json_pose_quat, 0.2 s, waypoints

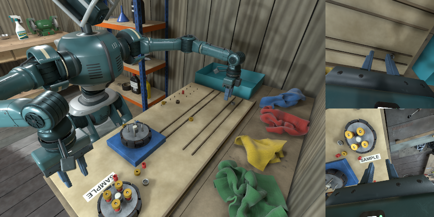R 463 -354 165, -1 -1 -100, 0 -100 1, 34. L 547 439 80, -1 1 -100, -1 100 1, 33. Base. Camera 822 -421 567, -54 63 -56, 76 65 -1
{"right": {"position": [0.463, -0.354, 0.165], "rotation": [0.004, 1.000, 0.000, -0.004], "gripper": 0.034}, "left": {"position": [0.547, 0.439, 0.080], "rotation": [0.004, 0.003, -1.000, -0.006], "gripper": 0.033}, "base": [0.000, 0.000, 0.000]}

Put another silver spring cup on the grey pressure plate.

{"right": {"position": [0.463, -0.355, 0.164]}, "left": {"position": [0.563, 0.480, 0.064], "rotation": [-0.001, 0.025, -1.000, -0.008]}}
